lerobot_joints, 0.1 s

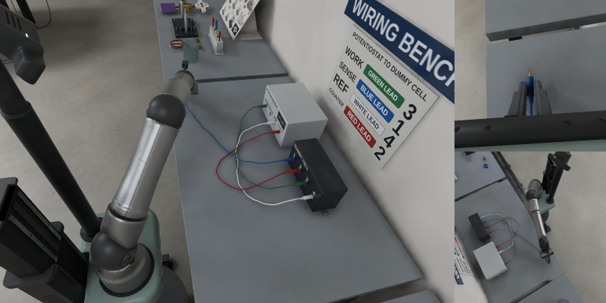R joints -46 41 30 80 -11 22 -14, 307 691 38, 6 67 -74, 100 -9 0, 11. Torso joints 365. Base. Camera 222 -343 796, 19 64 -74, 97 -22 7
{"j1.pos": -46.1, "j2.pos": 41.3, "j3.pos": 29.9, "j4.pos": 80.3, "j5.pos": -10.8, "j6.pos": 22.3, "j7.pos": -14.2, "grip.pos": 10, "t1.pos": 364.8, "forward.pos": 0.0, "left.pos": 0.0, "turn_left.pos": 0.0}

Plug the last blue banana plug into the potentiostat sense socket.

{"j1.pos": -48.6, "j2.pos": 35.9, "j3.pos": 22.3, "j4.pos": 83.0, "j5.pos": -10.3, "j6.pos": 21.8, "j7.pos": -5.4, "grip.pos": 0, "t1.pos": 364.8, "forward.pos": 0.0, "left.pos": -0.2, "turn_left.pos": 0.0}
